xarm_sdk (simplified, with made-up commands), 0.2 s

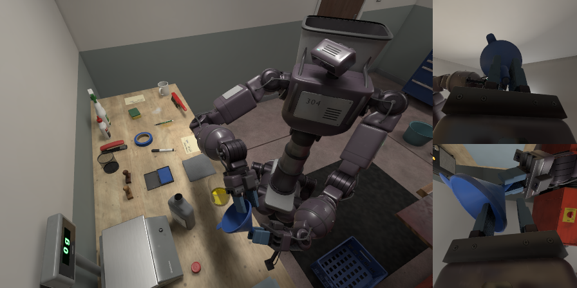R 645 -182 1262, 59 50 -64, -76 60 -24, 41. L 696 -136 1195, 39 -83 41, 46 56 69, 17. Camera 958 -173 1848, -65 -24 -72, -36 93 1
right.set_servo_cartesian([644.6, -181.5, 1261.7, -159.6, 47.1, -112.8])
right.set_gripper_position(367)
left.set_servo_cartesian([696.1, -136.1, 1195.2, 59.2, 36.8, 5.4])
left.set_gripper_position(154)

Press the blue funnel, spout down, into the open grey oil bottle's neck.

right.set_servo_cartesian([647.0, -179.3, 1259.2, -159.7, 47.1, -112.8])
left.set_servo_cartesian([696.0, -136.1, 1195.3, 59.2, 36.8, 5.4])
left.set_gripper_position(94)
